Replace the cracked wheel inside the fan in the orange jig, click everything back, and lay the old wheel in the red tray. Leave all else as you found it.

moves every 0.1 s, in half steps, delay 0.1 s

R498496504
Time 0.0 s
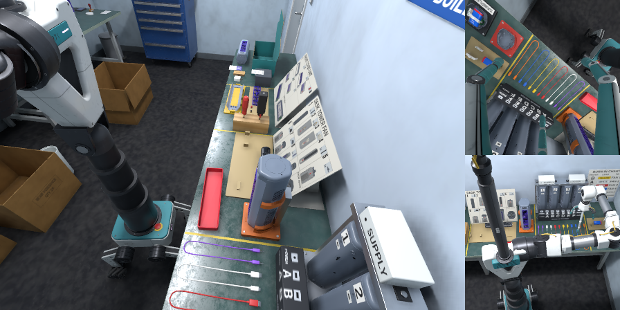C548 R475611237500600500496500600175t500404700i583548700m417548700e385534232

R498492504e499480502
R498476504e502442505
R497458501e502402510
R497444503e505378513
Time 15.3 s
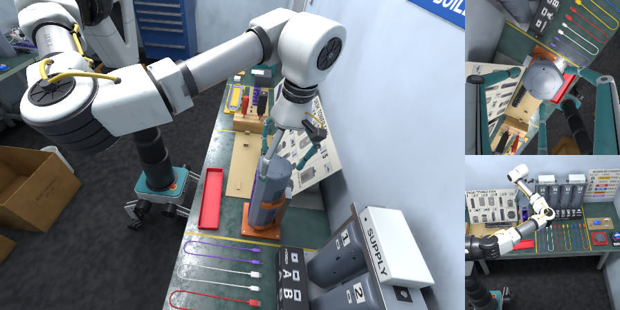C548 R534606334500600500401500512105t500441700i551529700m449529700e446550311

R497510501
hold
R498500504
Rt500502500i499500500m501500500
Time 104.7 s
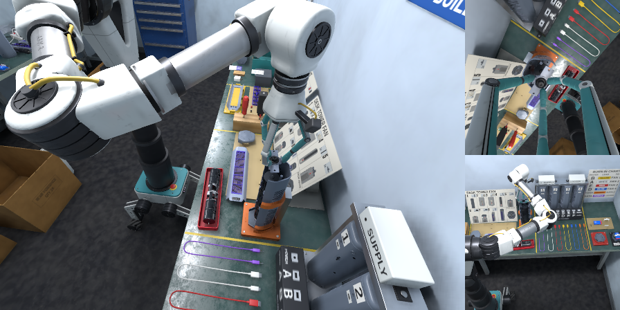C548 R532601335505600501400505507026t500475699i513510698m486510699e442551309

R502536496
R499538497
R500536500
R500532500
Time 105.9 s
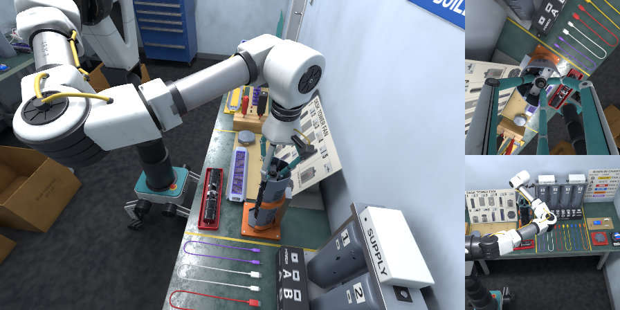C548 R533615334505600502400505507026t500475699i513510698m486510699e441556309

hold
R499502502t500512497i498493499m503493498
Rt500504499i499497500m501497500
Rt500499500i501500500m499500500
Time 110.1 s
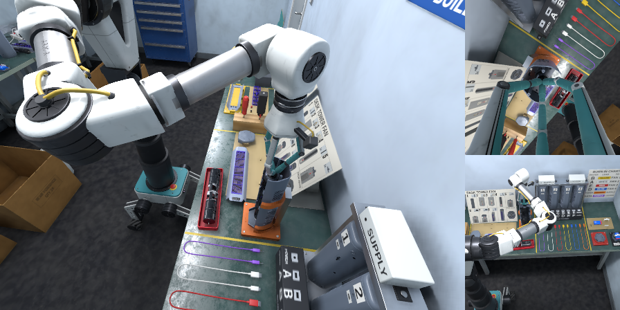C548 R534611334506600500401505509000t500492700i505503700m495502700e443555310

R497500503
R497504503t500505497i491495496
R499508502t500505498
R499512502i492495497
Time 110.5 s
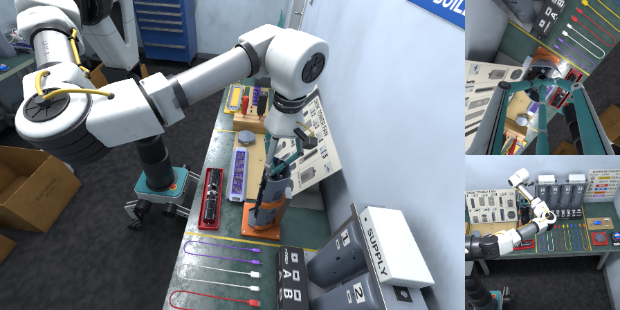C548 R534611334506600500401506509000t500494700i505503700m496502700e442555310

R498514504
R498514504m507496497
R498520504
R499524502i493496497m507496497
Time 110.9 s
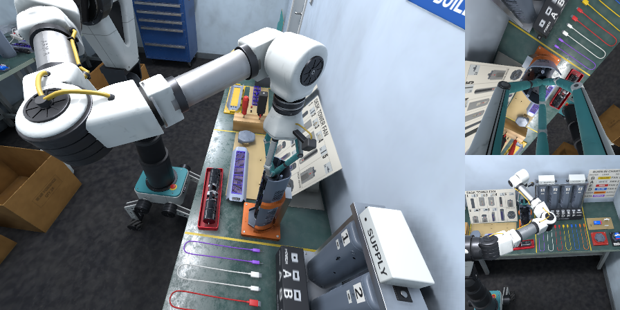C548 R534612334506600500401506509000t500494700i505502700m496502700e442555310

R498528504
R499528502
R499528502
Rt500508497i489494497m511494497
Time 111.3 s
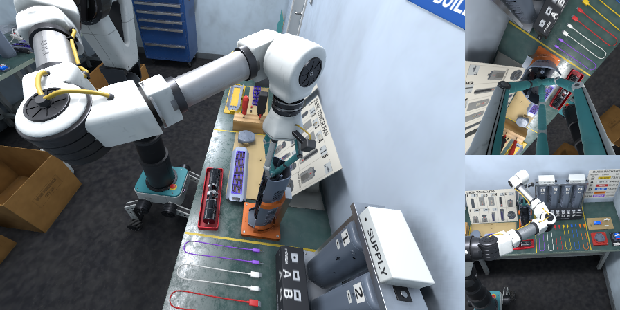C548 R534613334506600500401506509000t500493700i505502699m496501699e442556310

Rm512494497
hold
Rt500509497i488494497
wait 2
R499524502
R499518502
R499508502t500510497i486494496m513494496
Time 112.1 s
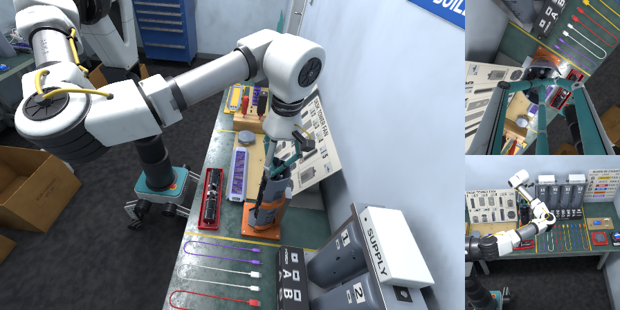C548 R534613334506600500401506509000t500494699i505501699m496501699e442556310

R498498504i486493495m513494495
R497484503500500500500t500504498i493497497m507497497
R491470505499500497500t500492499i506504499m495504499
R482456505498500490500t500485500i514509500m486509500
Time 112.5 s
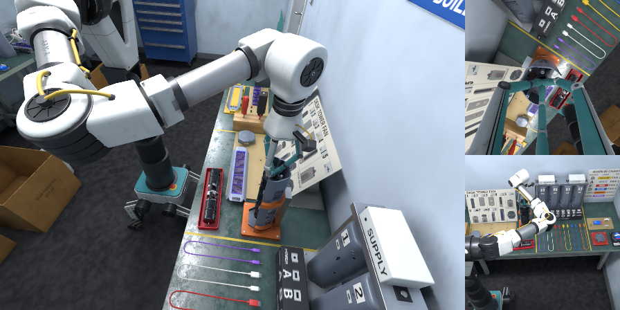C548 R534612334506600500401506509000t500494700i504502700m496502700e442556310

R473450507498500486500t500485500i514509500m486509500
R471458506500500487500t500491501i510506501
R478468505500500491500
R488482503500500496500
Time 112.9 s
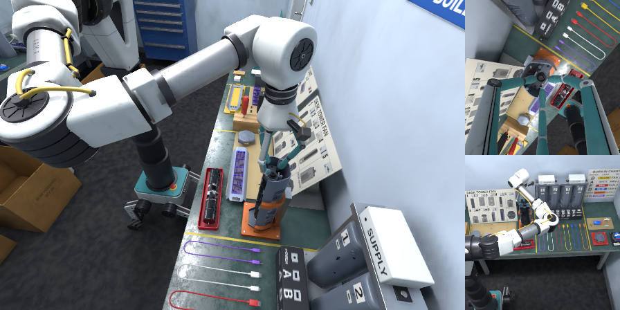C548 R531606334512599499401512509030t500478699i518511699m482510699e437553307

hold
R498494504
hold
hold
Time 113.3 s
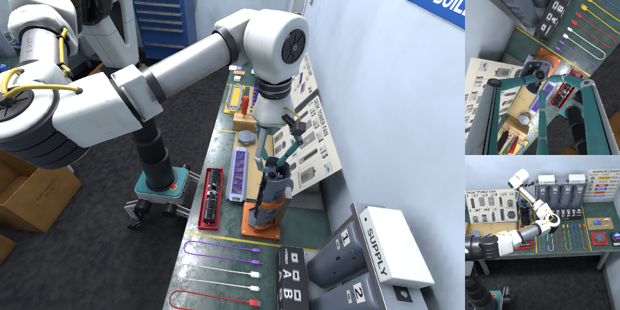C548 R530604334514599499401514509032t500478700i519511700m481511699e435552306

R498498504
R497498503
R490500502502504501500
R481500502505508502500
R464504506512516508500
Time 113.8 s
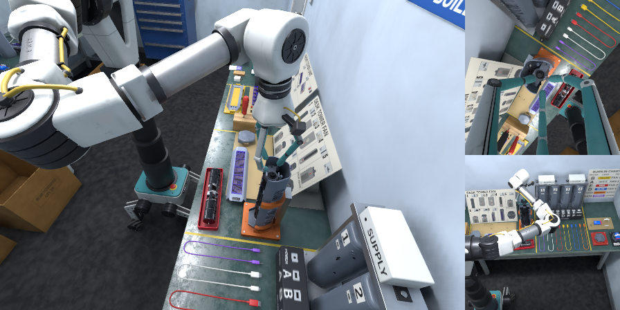C548 R530604334514599499401514509032t500478700i519511700m481511699e435552306

R449506505517524512500
R436510506520528518500
R429512505522532519500
R431514506524534520500
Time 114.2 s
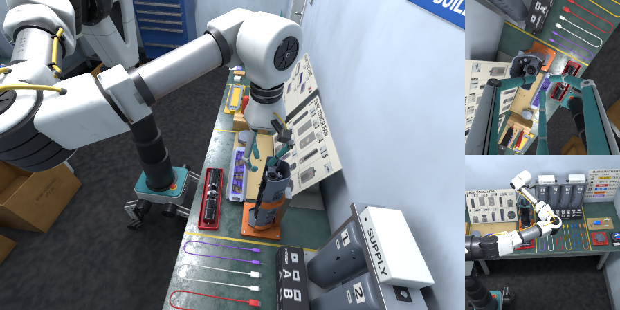C548 R524605335510599504402508519032t500478700i519511700m481511699e431552304

R438518507524534520500
R447526506524534520500
R458534505524534520500e471494491
R473544505524534520500e485498495
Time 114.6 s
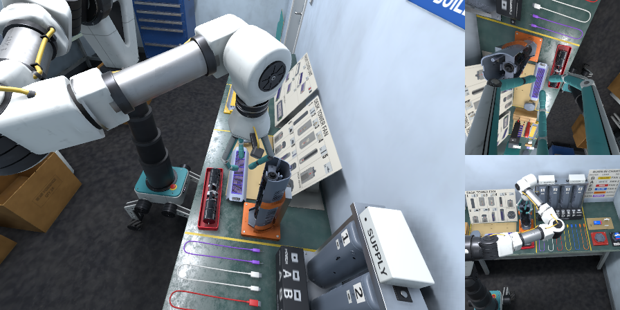C548 R512608337500598519409492540032t500478700i519511700m481511699e423550302

R484550506524534520500e492506498
R493558506524534520500
R498562505522532519500
R502564505522532519500
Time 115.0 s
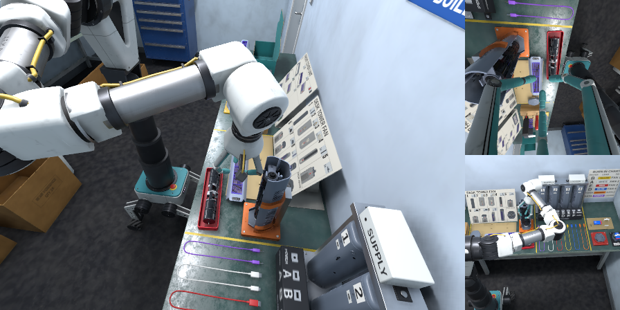C548 R508616338494594533420476555032t500478700i519511700m481511699e421551301

R502564505522534519500
R502564505522534519500
R502566505522534519500
R502566505523534517500
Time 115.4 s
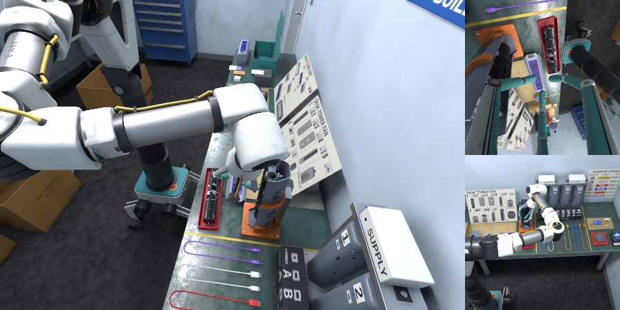C548 R508626339491589545433461563032t500478700i519511700m481511699e423555302

R503566503522534519500
R502564505523534517500
R502566505524534520500
R500566504522534519500
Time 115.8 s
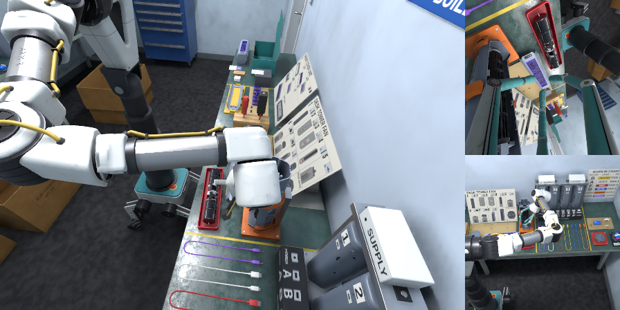C548 R509638341492580560453444568032t500478700i519511700m481511699e424561304

R501566507522534519500
R499566506522534519500
R499566506523534517500e518538519
R499566506523534517500
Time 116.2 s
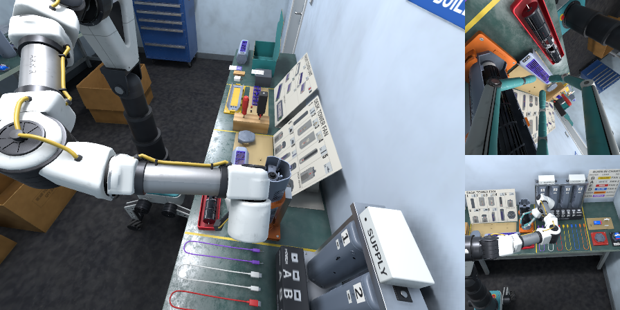C548 R510649342496570571474431567032t500478700i519511700m481511699e426567307

R498566508522534519500
R498564508522534519500
R498560508520532518500
R498546505516526514500
